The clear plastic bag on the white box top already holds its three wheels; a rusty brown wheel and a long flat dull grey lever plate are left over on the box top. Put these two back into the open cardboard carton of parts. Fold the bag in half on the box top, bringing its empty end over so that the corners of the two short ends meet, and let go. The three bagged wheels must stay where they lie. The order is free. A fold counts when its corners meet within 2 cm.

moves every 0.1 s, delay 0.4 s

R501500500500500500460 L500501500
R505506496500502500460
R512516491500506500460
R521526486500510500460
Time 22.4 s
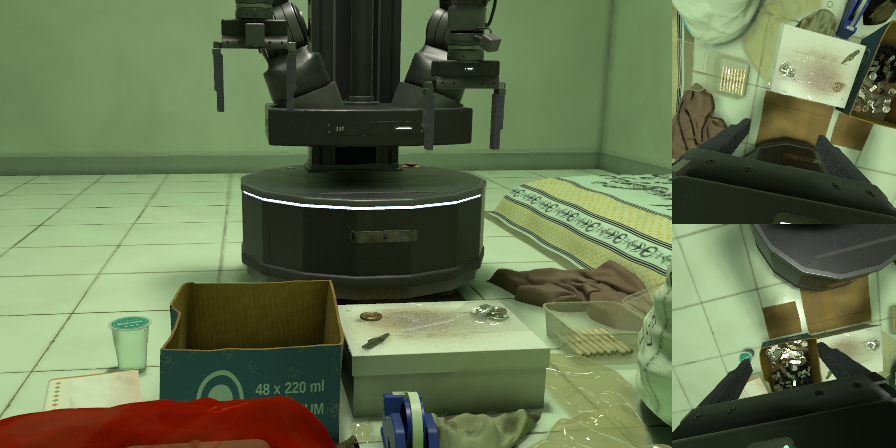C513 R464520575500600500599500514110e443410645 L555536579500600500401500487110e570413641

R527533482500514500460
R529537480500515500465
R530538480500515500500
R531538479499515500500
R531538479499515500500
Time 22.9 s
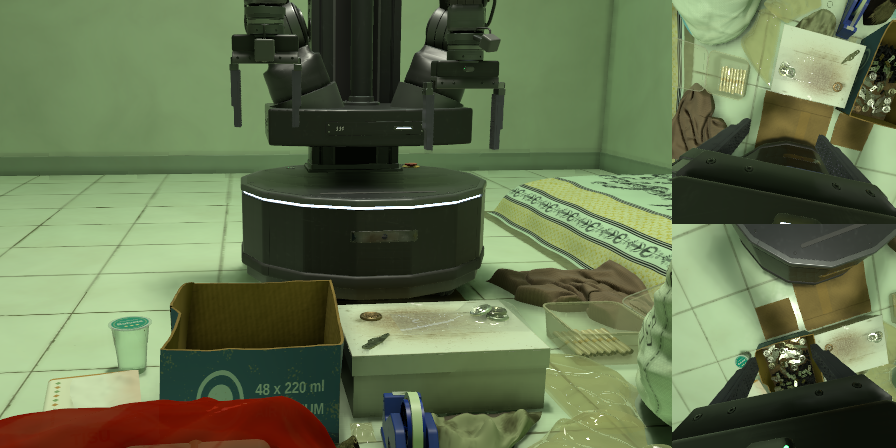C513 R470528571500600500600500502084e445412638 L555536579500600500401500487110e570413641

R530538479499516500500
R530539479499516500500
R530538479499515500500
R530538479499515500500
R530539479499516500500
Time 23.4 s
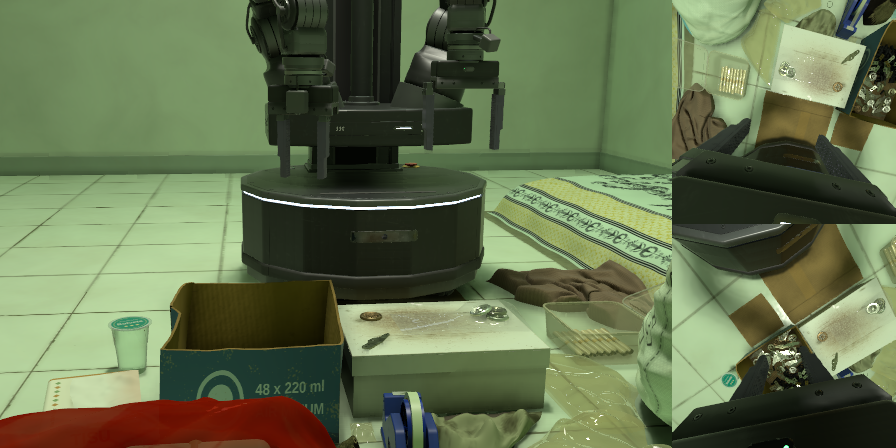C513 R487549560500600501596500473054e456422616 L555536579500600500401500487110e570413641

R528541480499516500500
R527542482499516499500
R524543483499516499500
R519538486499513500500
R515530490499510500500
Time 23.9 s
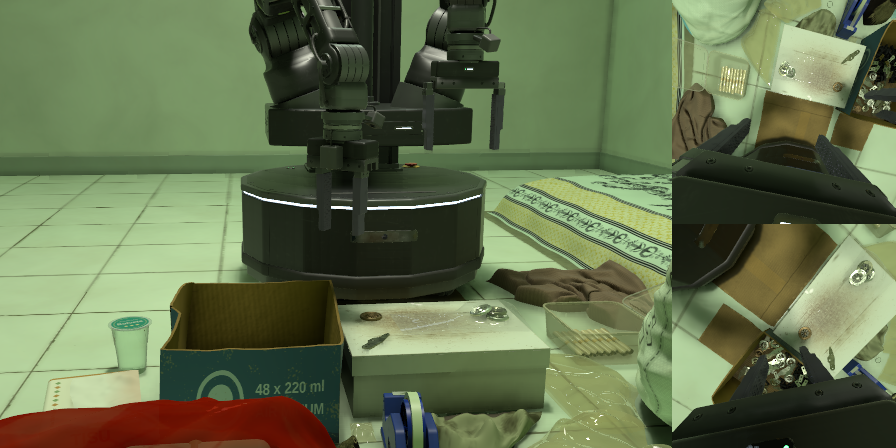C513 R503571549499600501584501446054e473439600 L555536579500600500401500487110e570413641

R509519493499506500500 L501500500
hold
hold
hold
R500502500
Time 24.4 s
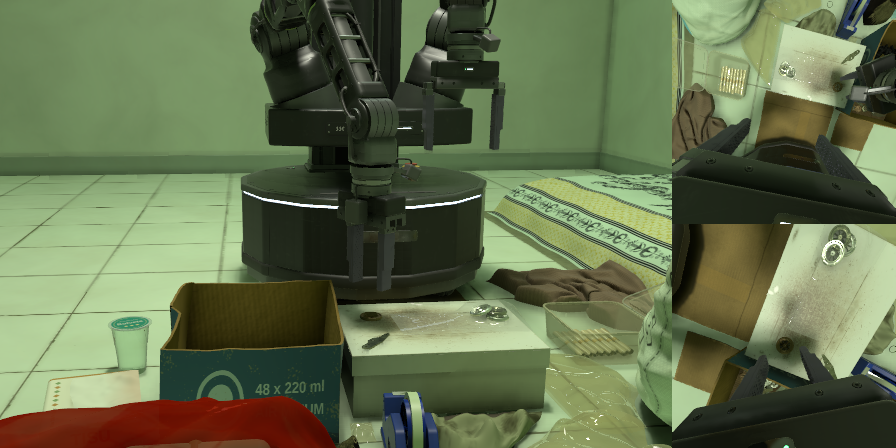C513 R514590542500600501569501427054e485460593 L555536579500600500401500487110e570413641

R501511500
R502520500
R502524501
R502523501
R501519501
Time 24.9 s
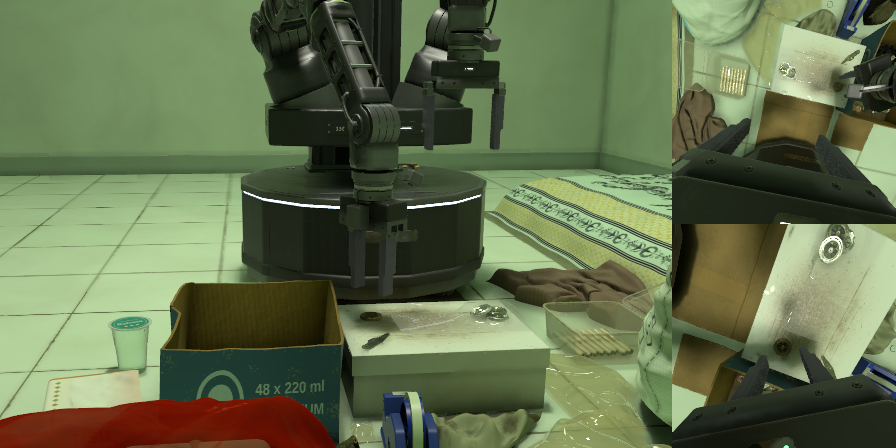C513 R514592542500600500568500427054e486462592 L555536579500600500401500487110e570413641

R500513500
hold
R500502500
R500502500500501500460
R500502500500501500460
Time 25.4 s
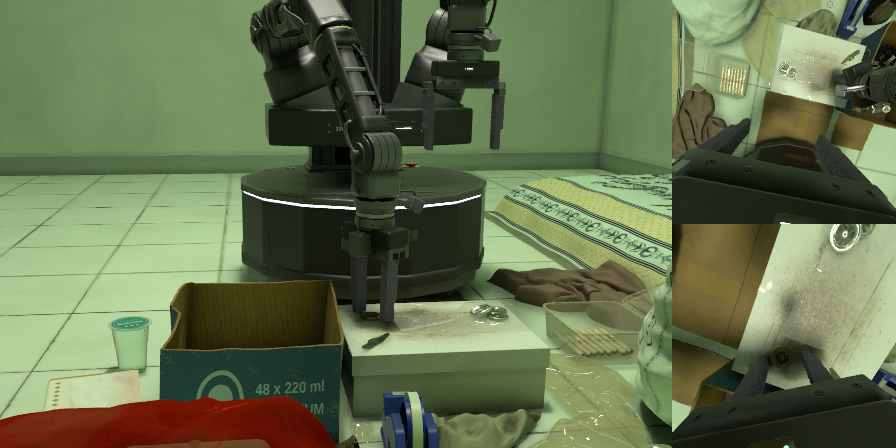C513 R515603542500600500568500427054e488471591 L555536579500600500401500487110e570413641

R500502500500500500460
hold
R500502500500500500460
R500502501500500500460
R500502501500500500490
R500502501500500500490
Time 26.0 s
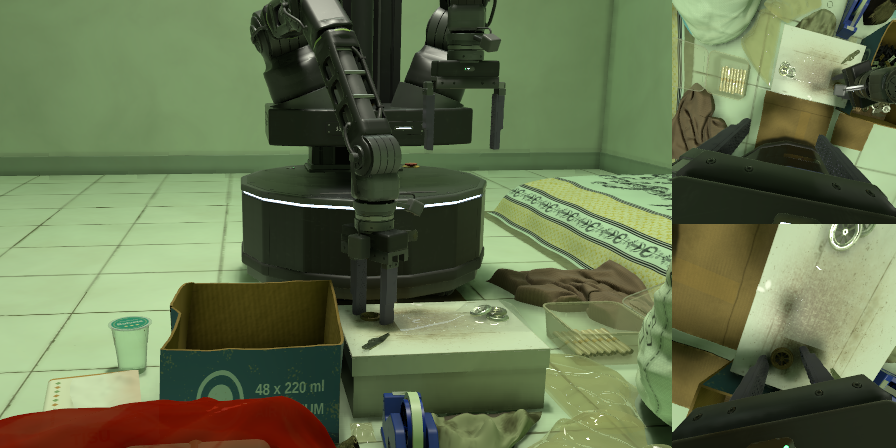C513 R515604542500600500568500426051e488472591 L555536579500600500401500487110e570413641

R500502501500500500490
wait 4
R500488501
R500472500500499500500
R497458497
R490455496500499500500e485465505
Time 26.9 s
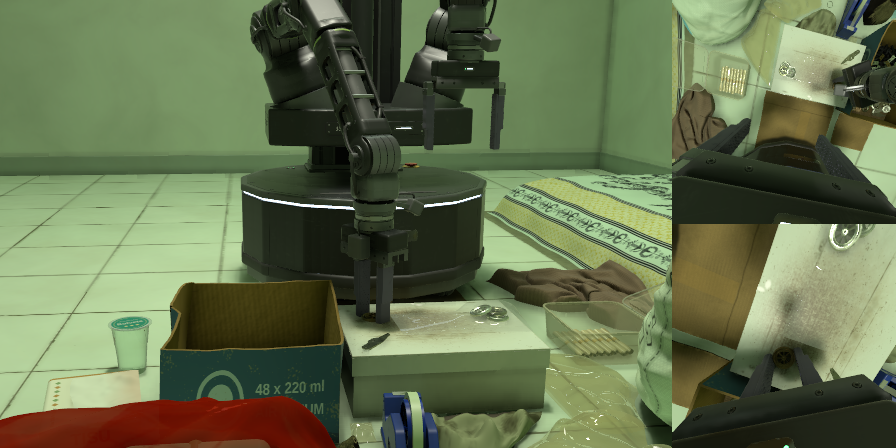C513 R515604542500600500568500427036e488472591 L555536579500600500401500487110e570413641

R475467488499498501500e477476502
R460485480499497501500
R453496476499497500500
R451499475499497500500
R451501475498497500500
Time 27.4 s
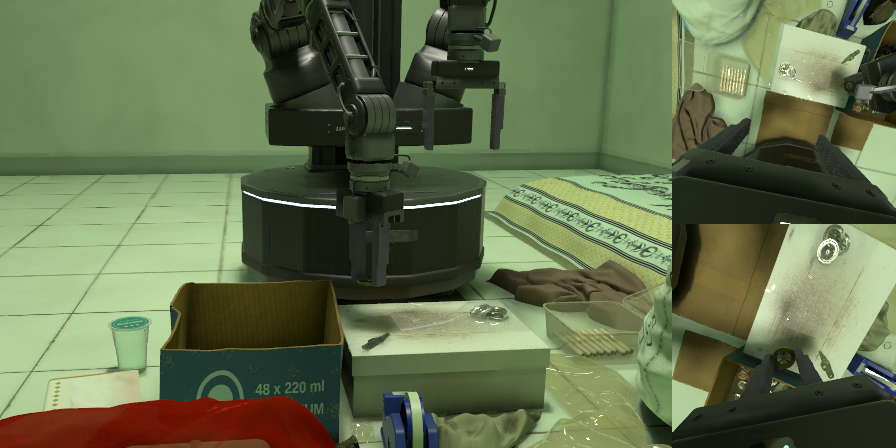C513 R512586540500600498569498428036e485459593 L555536579500600500401500487110e570413641

R452504476498498501500
R456513477498498501500
R462525480498497500500
R475539487498497500500
R488549494498498501500
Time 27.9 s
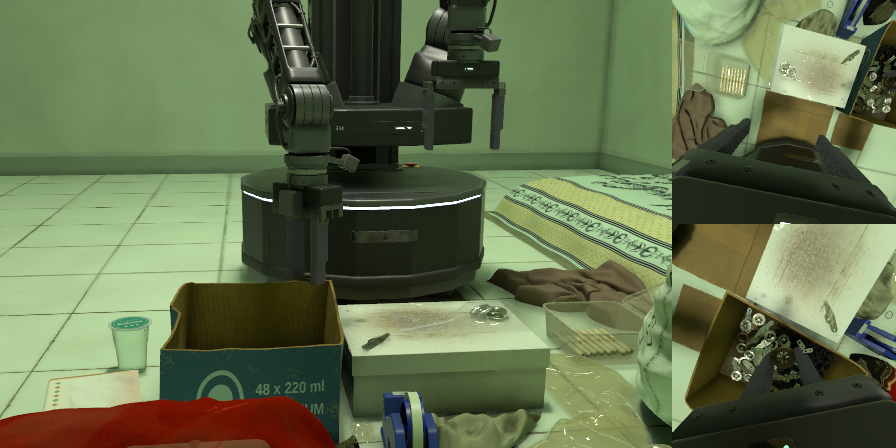C513 R486584527500600496573497432036e469459590 L555536579500600500401500487110e570413641

R496554497498498501500
R498552498498498500500
R499544500
R500533500498499500500
R501523499
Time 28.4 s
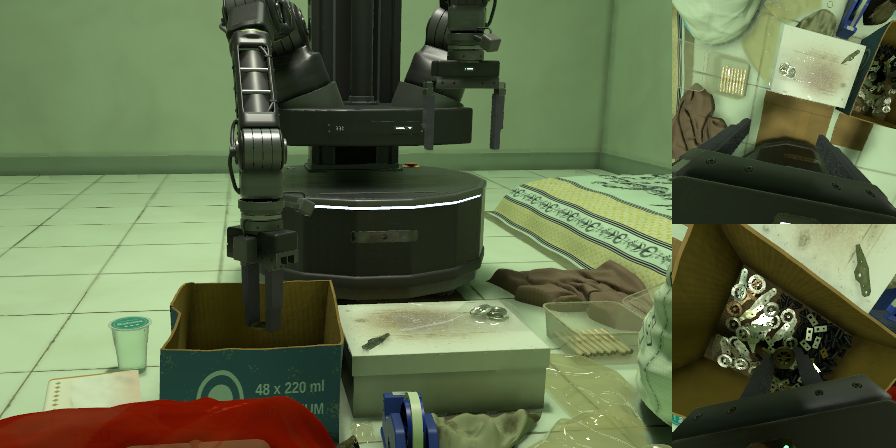C513 R471603519500600494576496435036e462478588 L555536579500600500401500487110e570413641

R501516499
R501509500
hold
hold
hold
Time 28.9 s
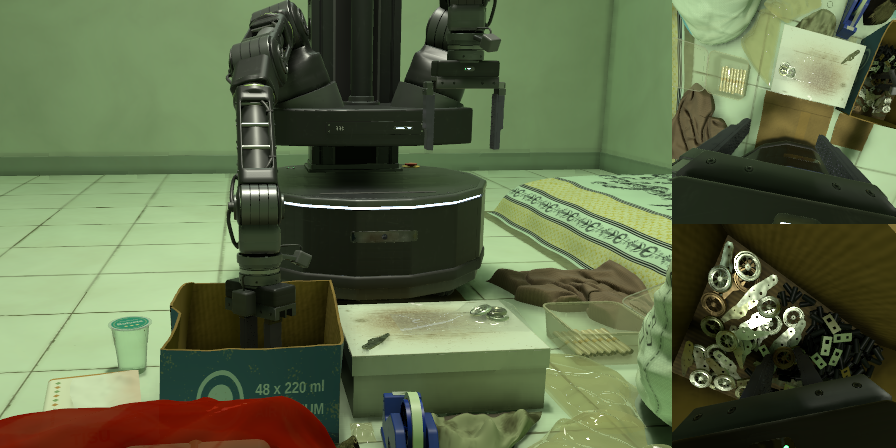C513 R471622519501600492578494437036e464500590 L555536579500600500401500487110e570413641

hold
hold
R500500500500500500510
R500500500500500500509
hold
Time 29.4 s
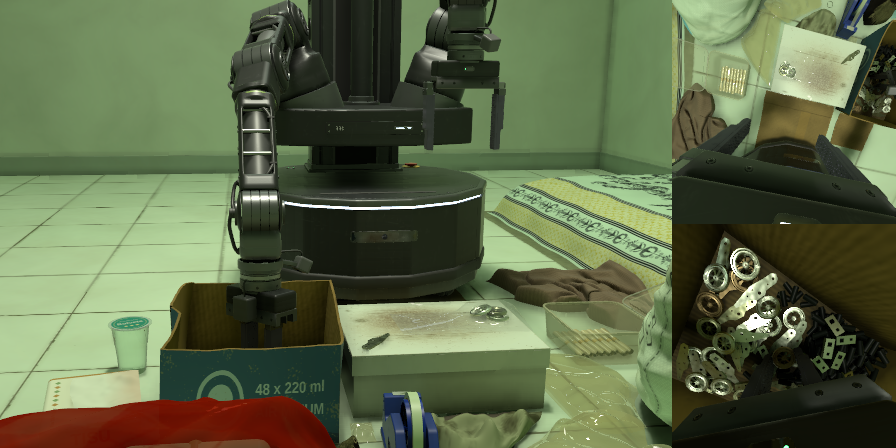C513 R471623519501600492578494437036e464503591 L555536579500600500401500487110e570413641

hold
hold
hold
R500493500500500501500
R501480500
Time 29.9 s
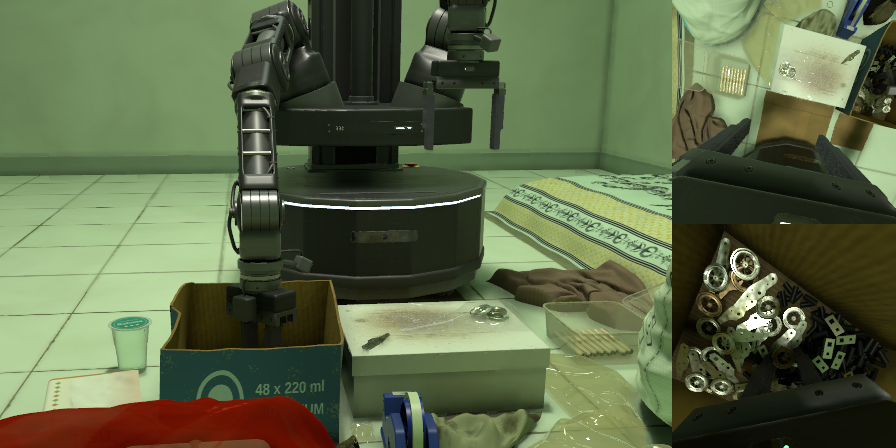C513 R471623519501600492578494437038e464503591 L555536579500600500401500487110e570413641

R502466500500499501500
R503454500500499501500
R503447500500499501500
R503445500500499501500
R508448500500499502493e499455505
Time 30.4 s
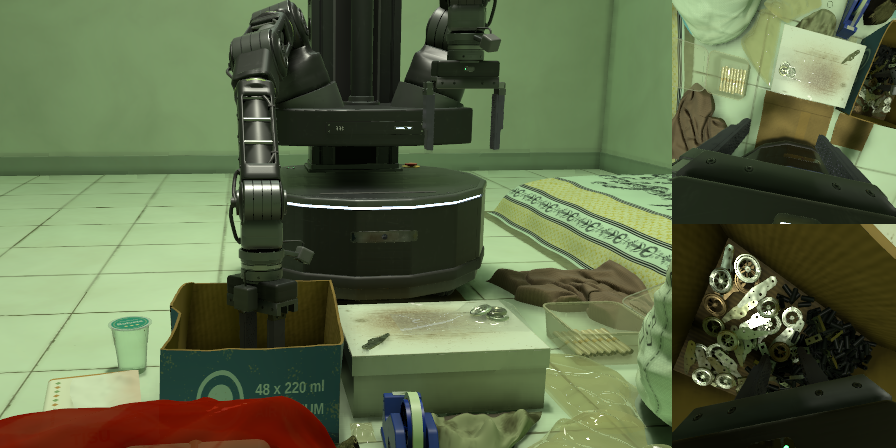C513 R471617519500600491578495437045e464497589 L555536579500600500401500487110e570413641

R518452499500499502500e506463506
R530463497500498502500
R543480496499497503500
R551495495499497504500
R553501495499498504500
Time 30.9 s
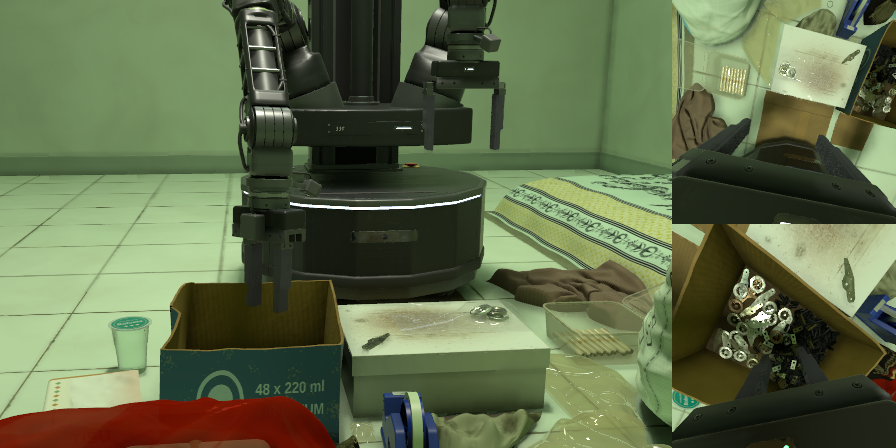C513 R474589519498599490579496439045e463469588 L555536579500600500401500487110e570413641

R553506495498498503500
R551512495498498503500
R541518496499498502500
R525524497
R511522498
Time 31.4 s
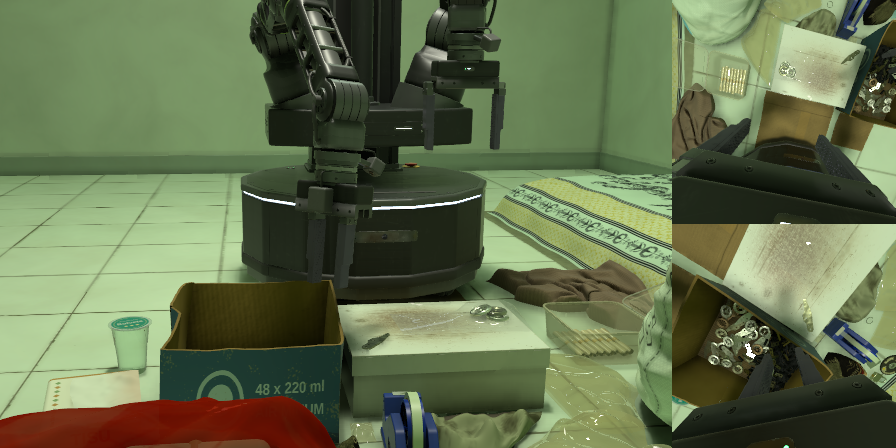C513 R499582517492599487582499443038e479465590 L555536579500600500401500487110e570413641

R503511499
R501502499
hold
hold
hold
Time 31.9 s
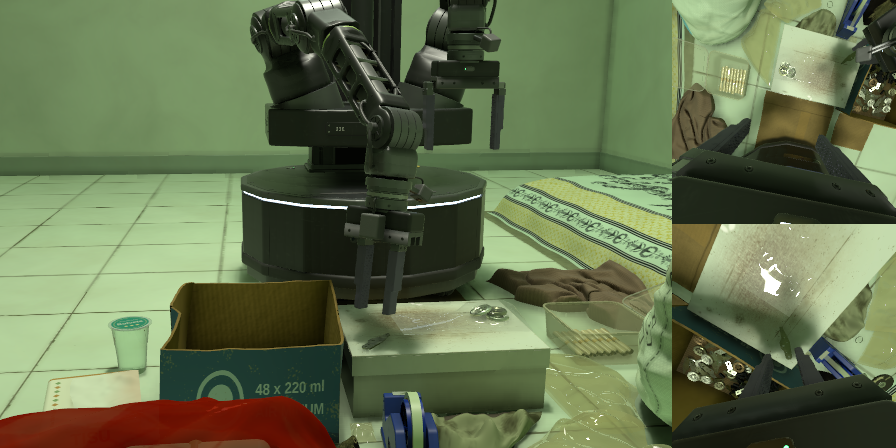C513 R515592516490599486583500444038e491482591 L555536579500600500401500487110e570413641

hold
hold
hold
hold
hold
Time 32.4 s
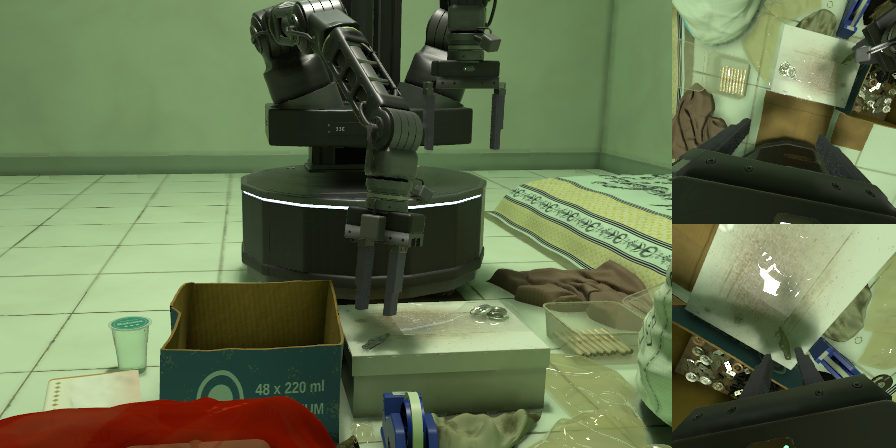C513 R515592515491599486583500444038e491482591 L555536579500600500401500487110e570413641

R501510499499500501500
R501520498498500501500
R501524498498500501500
R501521497498500501500
R501517498
